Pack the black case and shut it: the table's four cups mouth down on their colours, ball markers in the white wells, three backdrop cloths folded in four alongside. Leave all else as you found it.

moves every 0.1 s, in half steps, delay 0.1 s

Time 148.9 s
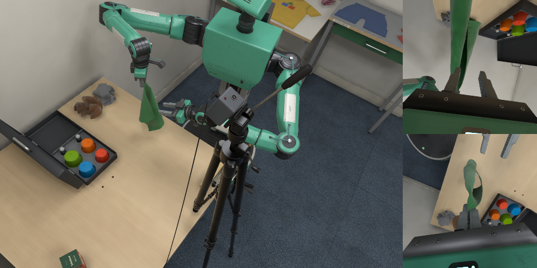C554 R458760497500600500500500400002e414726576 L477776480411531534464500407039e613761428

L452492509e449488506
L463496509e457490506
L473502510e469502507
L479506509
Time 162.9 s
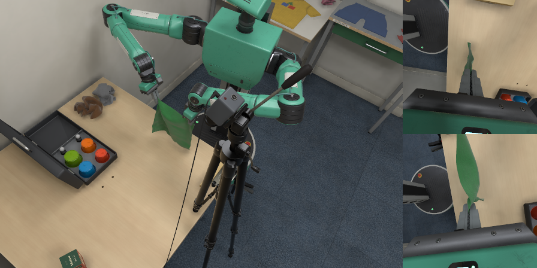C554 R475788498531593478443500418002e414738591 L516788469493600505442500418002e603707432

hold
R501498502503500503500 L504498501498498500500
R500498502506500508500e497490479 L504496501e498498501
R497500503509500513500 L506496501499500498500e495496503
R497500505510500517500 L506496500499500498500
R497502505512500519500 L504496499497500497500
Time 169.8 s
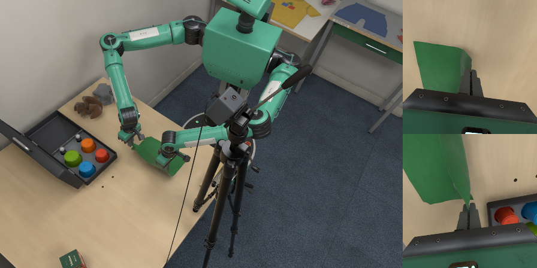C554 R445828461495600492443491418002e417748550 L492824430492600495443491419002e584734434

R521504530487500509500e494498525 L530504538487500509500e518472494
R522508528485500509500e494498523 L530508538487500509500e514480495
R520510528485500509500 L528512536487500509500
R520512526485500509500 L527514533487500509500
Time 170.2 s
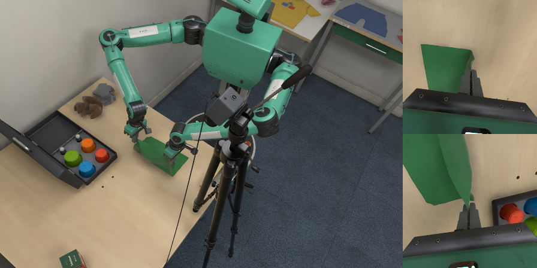C554 R449830467489598483444479420002e416748556 L497826438486598486444481420002e587728433

R518514525487500511500 L525516533487500511500
R520514526487500511500 L527518533485500511500
R520514526485500511500 L527520533485500509500
R518516525485500509500 L525520531485500509500
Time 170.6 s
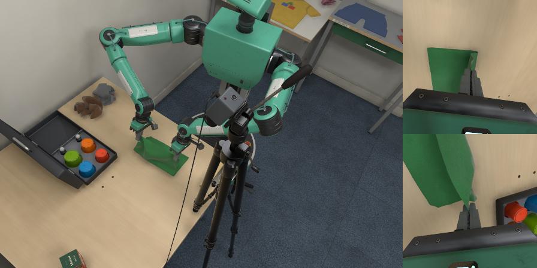C554 R453833472482595473446468422002e415750561 L502830444479595476446468422002e588727433

R515518522487500509500 L522520528487500509500
R514516518490500508500 L518518525490500508500
R513514516490500508500 L517518521490500506500e489514503
R513514516492500506500 L516520518490500506500
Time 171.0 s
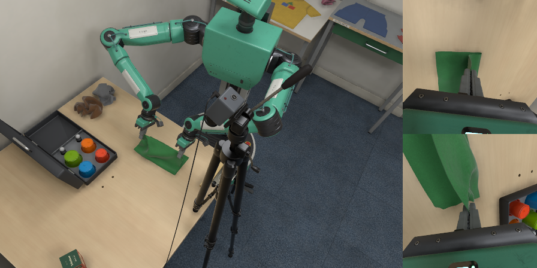C554 R456837476476591465448458426002e415754563 L506834450474591468448459425002e587729433

R513516516490500506500 L516520520490500508500
R513516516490500506500 L516522520490500508500
R511516515490500508500 L516522518490500508500
R511516515492500508500 L516520518490500506500
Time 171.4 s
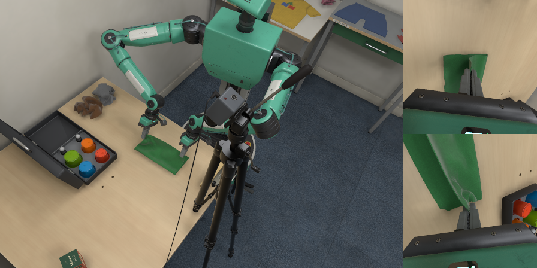C554 R458840479472587460450451429002e416757565 L509839454469587462450451429002e586734433

R511514513492500506500 L514516518492500506500
R510508511493500502500 L509512513493500504500
hold
R503500503
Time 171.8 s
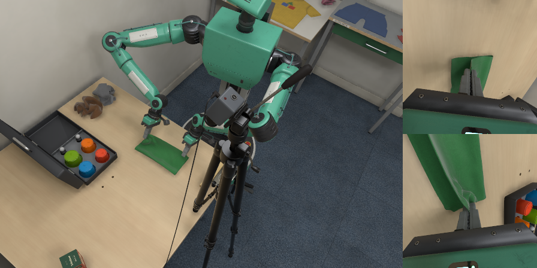C554 R459843481470584455452446431002e416760566 L511842457466584457452446431002e585739433

hold
L504498501
hold
hold
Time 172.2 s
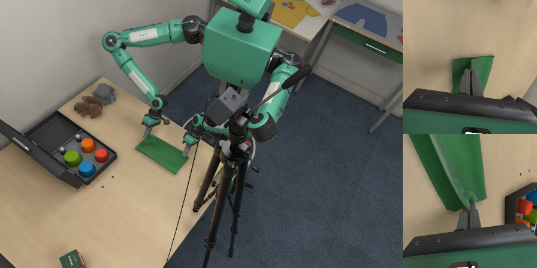C554 R459843481470584455452446431002e416760566 L511842457466584457452445432002e585739433

R502498500500500502500
hold
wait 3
R500496500 L500498498
R496494493505500497500 L496494491504500499500
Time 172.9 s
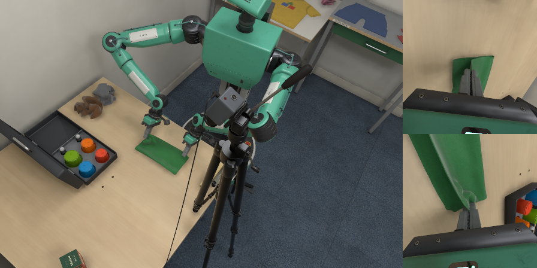C554 R459843481469584455452445431002e416760566 L511842457466584457452445432002e585739433

R490490483510500494500 L490488483510500494500
R484486473515500491500e499492489 L482484473515500489500e498466501
R481484468517500488500e499472473 L475480467517500488500e495462505
R479484468520500486500 L474476465519500488500
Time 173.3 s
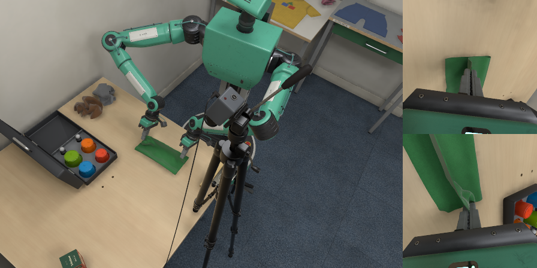C554 R456841476475590464449456426002e416756563 L507840451472589465449455427002e586733433

R476478463520500486500 L474474463519500488500
R478480464522500487500 L475476461519500488500
R478482466519500488500 L472478462520500486500
R478486466519500488500 L472480462519500488500
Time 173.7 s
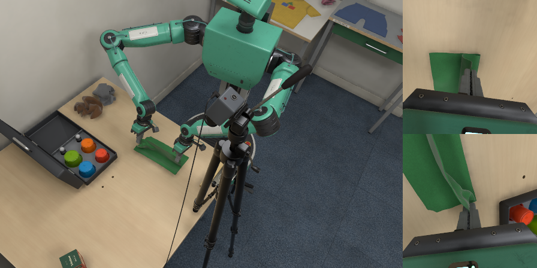C554 R451838469483596477445472421002e416751556 L501835443481596478445471421002e585729434

R478488466517500488500 L474484465517500488500
R480492466515500489500 L476490465515500489500
R479494468513500491500 L478496466513500491500
R479498468512500493500 L478498464512500493500
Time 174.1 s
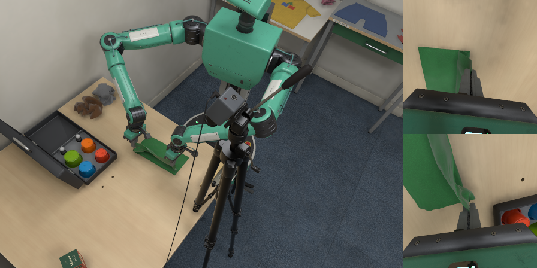C554 R446836462492599488444485419002e418750549 L496833436489599490443485419002e583733434

R479500468512500493500 L476498465512500493500
R480500466512500493500 L476500463510500492500
R479500468512500493500 L478500466510500492500
R484500473510500494500 L483500471510500494500
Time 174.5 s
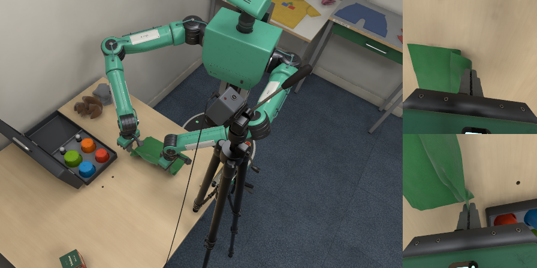C554 R441837454497600497443496418002e421751542 L490833428495600498443496418002e579740436

R488500481507500496500 L486500480507500496500
R494498490 L494498490
hold
hold
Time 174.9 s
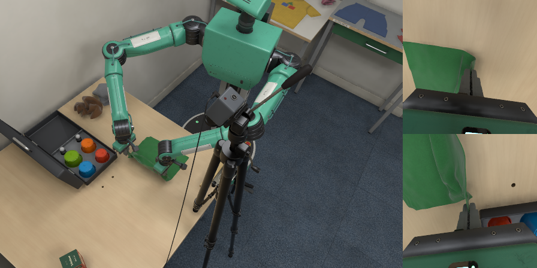C554 R439837452499600500443500418002e422752538 L488834425497600502443500418002e576743438

L504498499500500500500
L502498499
hold
hold
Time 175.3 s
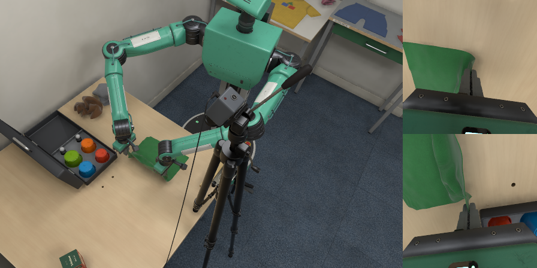C554 R439837452499600500443500418002e422752538 L488834425497600502443500418002e576743438

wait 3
R503498503 L503498503
R508498508498500501500e498492500 L508498510498500501500
R513498516495500503500e495492511 L514498518495500503500e510486492
R518496525490500506500 L522496528490500506500e517472490
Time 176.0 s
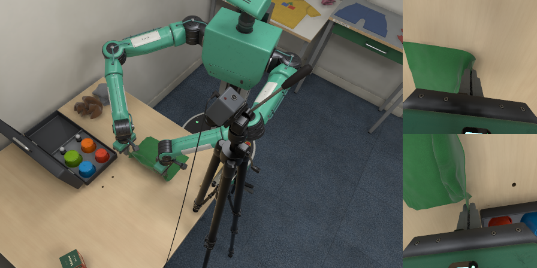C554 R440837453499600499443498418002e421750540 L489834426496600501443498418002e577742437

R523498533488502507500 L526496535488500507500
R524500535488502507500 L529498540487500509500
R525500533488500507500 L530498538489500510500
R525502531488500507500 L528502538490500508500
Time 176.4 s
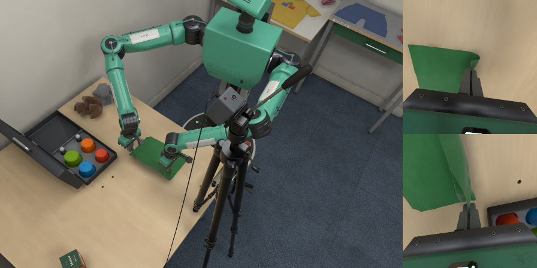C554 R444837459493599491443489419002e418750547 L494833433490599492443488419002e582734435

R525504533487500509500 L526504535487500509500
R523504531485500509500 L526506537487500509500
R521504530485500511500 L526506535487500509500
R522506528485500511500 L527510533485500509500
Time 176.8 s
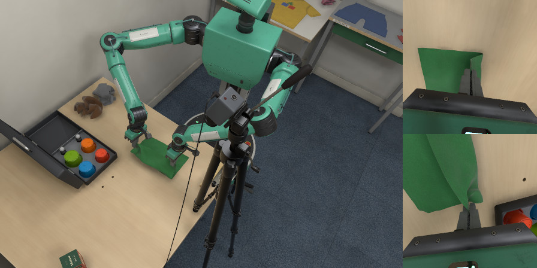C554 R448839465487597481444477420002e417751554 L499835440484597483444477420002e584729434

R522508528487500511500 L525510531485500509500e502504499
R522508528487500509500 L523512531487500509500e512520493
R522508528487500509500 L524514529487500509500e515526491
R520510526487500509500 L522514528487500509500e503520497
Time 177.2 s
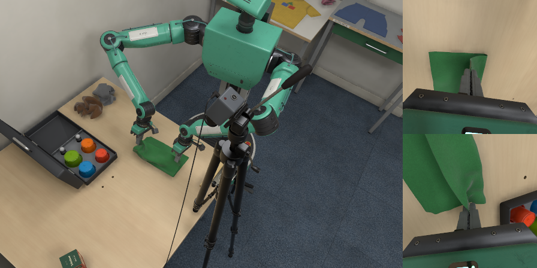C554 R452840471480594472446466423002e416753559 L503838447477594474446466423002e586731433

R519510523488500507500 L520514528490500508500
R517510523490500506500 L518516525490500506500
R515512522492500506500 L519520521490500506500
R517512523492500506500 L519518523490500506500
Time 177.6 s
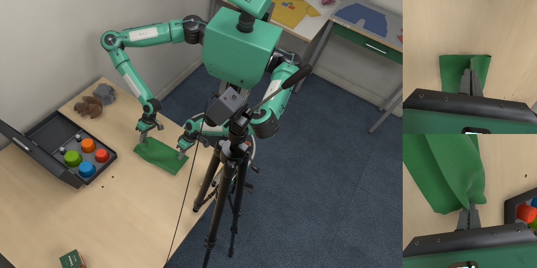C554 R456843476476590465448457426002e416756561 L507841452473590467448457426002e585735433

R516510520492500506500 L517516523492500506500
R514510518492500506500 L516514518493500504500
R511506513493500504500 L513510514495500503500
L506504508
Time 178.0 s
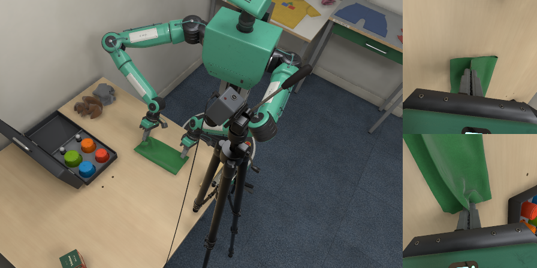C554 R459846480472587460450451429002e416759563 L510845456469587462450451429002e585739433

R503498503 L503500503
hold
hold
R502498500 L502498500500500502500
hold
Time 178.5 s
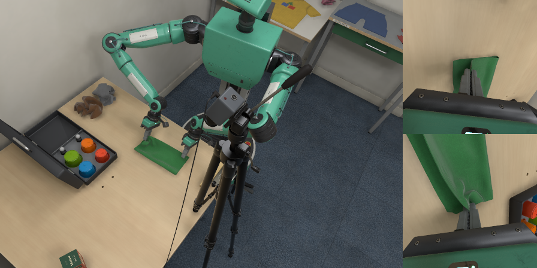C554 R459846480472587459450450429002e416759564 L511845457469587461450451429002e585739433

R500498500
hold
hold
R502498500
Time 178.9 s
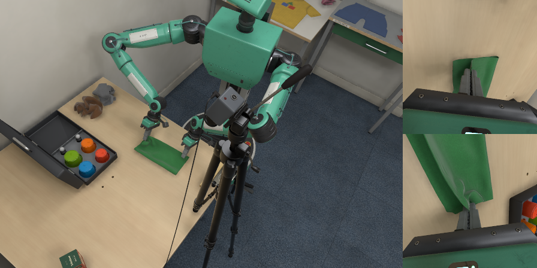C554 R459846480472587459450450429002e416759564 L511845457469587461450450429002e585739433

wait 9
R503500503500500502500 L503502503
R505502505 L505504503498500501500
R506504508497500503500 L507506506496500501500
R508504510495500503500 L508508508495500503500
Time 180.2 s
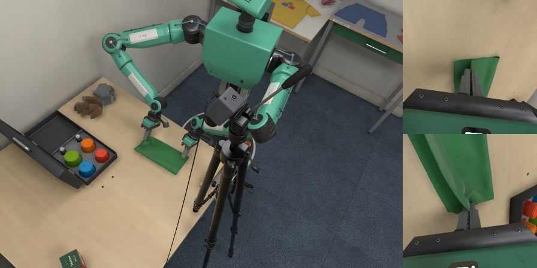C554 R459847481471586459451449429002e416760564 L511846457468586460451449429002e585741433

R507506512495500503500 L508510508495500503500
R508504510495498503500 L507508506495500503500e495512503
R508502508 L505506505e491504504
R506502508497500503500e500502494 L505504505498500501500e497506505
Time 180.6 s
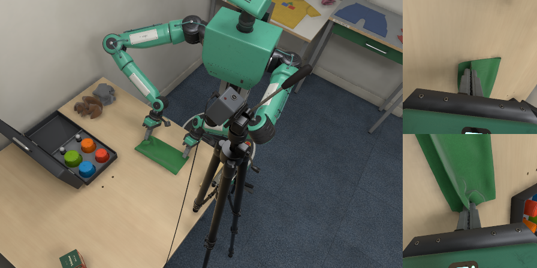C554 R460848483470584456452446431002e417762565 L512848458467584458452446431002e584743434

L503502503e500506500
Le500502500
hold
R502498500500500500500
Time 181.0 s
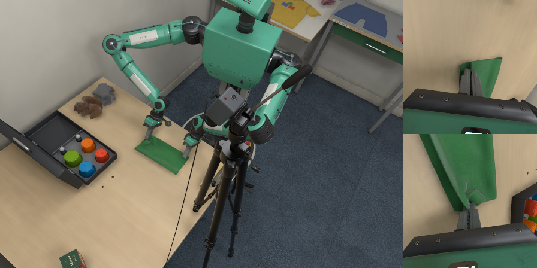C554 R461849484468584455452445431002e417762564 L512849459467584457452446431002e584743434

hold
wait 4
R502498500500500500510 L502498500500500502510
R502496500500500500507 L502498500500500502507
L504496501
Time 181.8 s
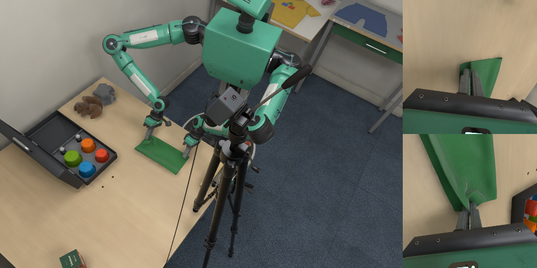C554 R461849483469584455452446431009e417762564 L512849459466584457452445431008e584744434

R501496502500500500504 L504496501500500500506
R501496502 L502496500
R502496500500500500503 L501496502
R502496500
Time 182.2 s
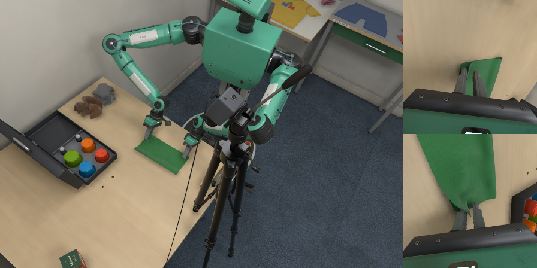C554 R461848484469584456452446431016e416761565 L512848459466584457452446431014e584743434

R502496500 L502496500
hold
L502498500500500502503
hold
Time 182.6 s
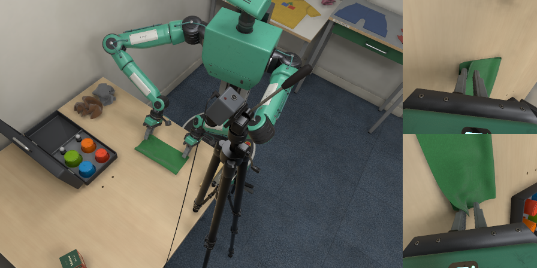C554 R461848484469584456452446431016e416761565 L512848459466584457452445431015e584743434

hold
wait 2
R506496508 L507496506
R509494513 L512494511
R514492520 L517492515
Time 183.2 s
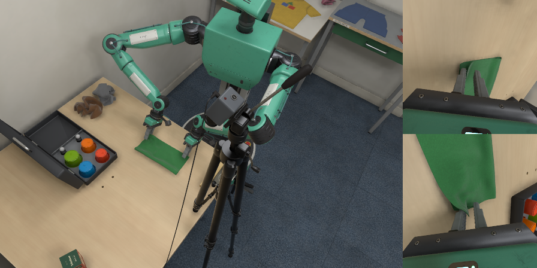C554 R461848484469584456452446431016e416761565 L513848459466584457452445431017e585743434

R515490524 L518490517
R516490527 L520490519
R516490527 L518490519500500498500
R514492526 L518490517
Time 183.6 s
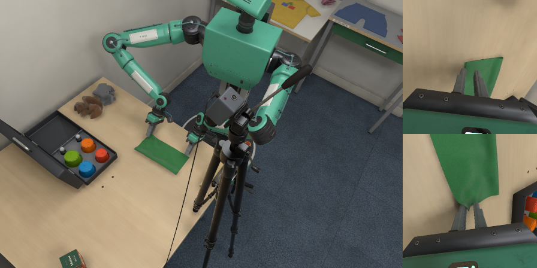C554 R464846489469584455452446431016e416761568 L516846463466583457452445431017e586743433

R512488526500500500506 L521484516500500498507e498486501
R508476527505500495500 L529468509507498496500
R499460527513500491509 L536450505515500491508
R489444526519500488500 L544438499519500488500
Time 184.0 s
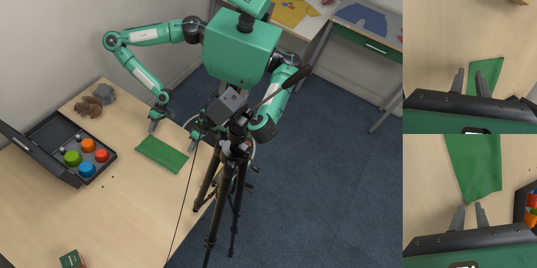C554 R465843495471586458451449430029e415758573 L521841465468586460451449429030e589736431

R481432526524500485508 L546434497520500486506
R479424526527500482500 L545430493520500484500e556420491
R479422526525500482504e494444542 L543430492520500484504e555418495
R484436523522500485500 L536442495517500488500e550434498
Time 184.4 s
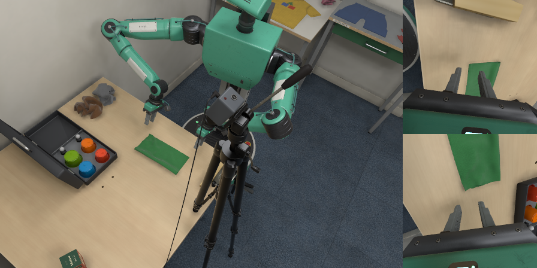C554 R461829500481594473446467422041e413747582 L530828464477593473446465423040e601720429

R488450516517500488500 L530456497515500491500e539454501
R494472509510500492500 L517476498
L506490500
hold
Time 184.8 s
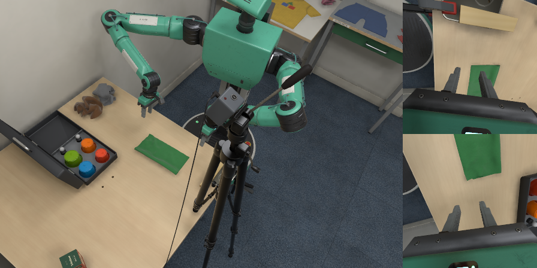C554 R459820503489598483444479420041e413743586 L535820464482596481445474421040e606714429

hold
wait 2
L504500501
hold
L504500501
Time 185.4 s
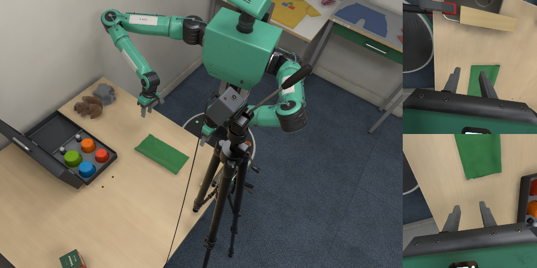C554 R459820503489598483444479420041e413743586 L535820464482596480445474421040e606714429

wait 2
R508500494502492500500 L506494500
R512502486504484501503 L511490499502500500500
R516506477506476500500 L515486500504498501500
R521508472508470500500 L516484500504498499500
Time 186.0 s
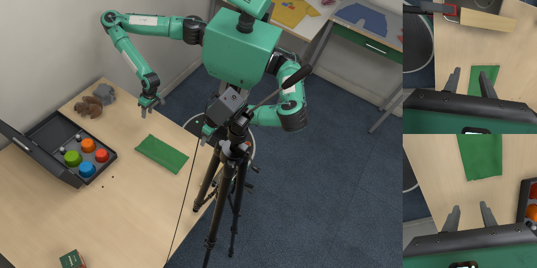C554 R460821501490598484450481415044e413743581 L536819463482597481445475420040e609713429

R524508471509466498500 L519482499504500499500
R522508470509466498504 L519482499504500499500
R522508470509466498500e501496449 L519482499506500501500
R522508470506466500500 L519482499
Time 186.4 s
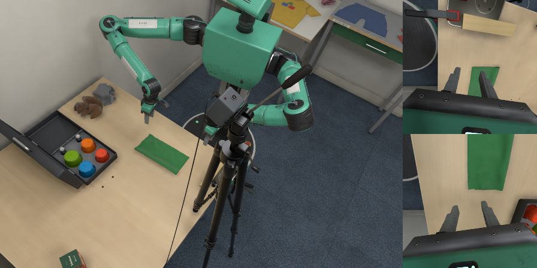C554 R464823494494599488472487405048e413744571 L540816463483597484445478419040e615710429

R522508470506466500500 L519482499504500501500
R522508470509466498504 L519482499504500499500
R522508470509466498500 L517482498504500499500
R522508470509468498500 L519482499504500499503
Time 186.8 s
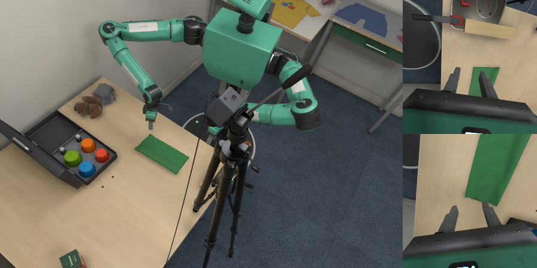C554 R469825488498600493497493400052e415744560 L543812462483598488445480419040e621708429

R522508470508468500500 L518482501504500501500e526486502
R521508472508466500500 L518482501506500501500
R519510472506466500500 L517482498
R517514473504466499503 L519484499504498499500
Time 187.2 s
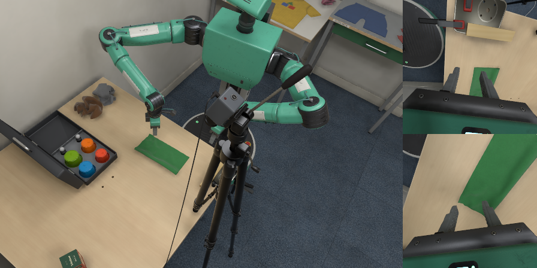C554 R473827482499600499521499402052e417745550 L547809462483598491445483418043e627706430

R517516473502466499500 L519482499504498499500
R517516473500466500500 L518482501504500499500
R517516473500464500500 L519482499504500501500
R515518475500464500500e513502466 L517482498506500501500
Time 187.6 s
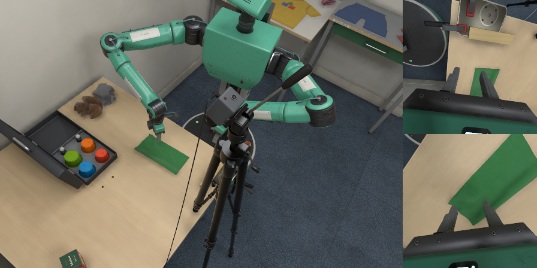C554 R476831476499600500544501410055e420746542 L550805461483598494446486417043e633704431

R517518475500466500500 L517482498506500500500
R515518475498466500500 L516482500504500499500
R515518475498466500500 L518482501504500499500
R515518475500466500500 L518482501
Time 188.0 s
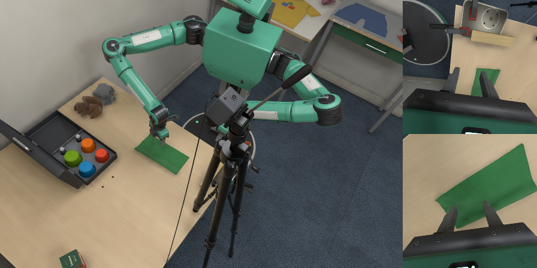C554 R479835470500600500565500424055e423748535 L554802461483599497446488417043e639703432

R515518473500464500500 L519482499504500501500
R515518475500466500500 L517482498504500501500
R511522482500472500500 L517482498504498499500
R509526488500480500500 L518482501504498499500e525492508
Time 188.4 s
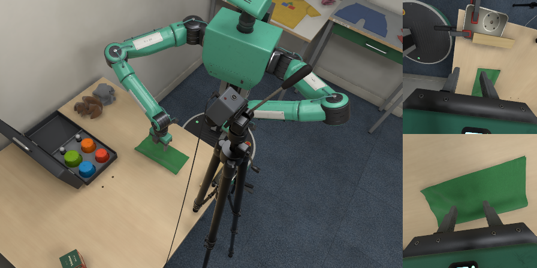C554 R482839464500600500582501443055e426750529 L557798460483599500446491416043e646702433

R506530493 L518482501504500499500
R503532497 L516482500504500499500
R501528502 L515486500504500499500
R500522502 L511490499
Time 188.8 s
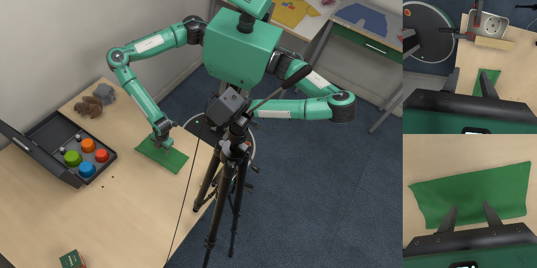C554 R483846463500600501586501448055e428753527 L561795460483599503446494416043e651701435

L506494501502500500500
R501502502 L501496502
R501498502
R501498502500498500500
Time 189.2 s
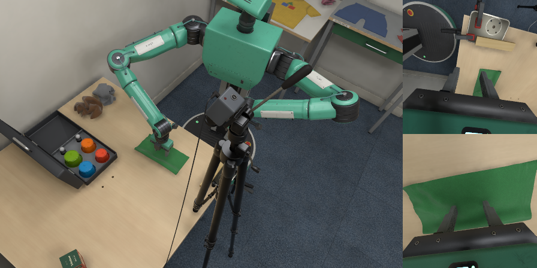C554 R483848463500600500585501448055e428754527 L562794460483598505446495416043e653701435

hold
hold
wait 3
L499498504
hold
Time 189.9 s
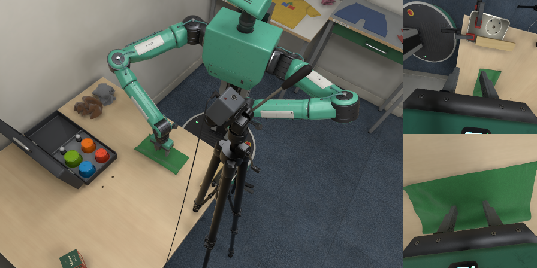C554 R483848463500600501586501449055e428754527 L562794460483598505446495416043e653701435

hold
hold
R500500502
R500502502
R500504502
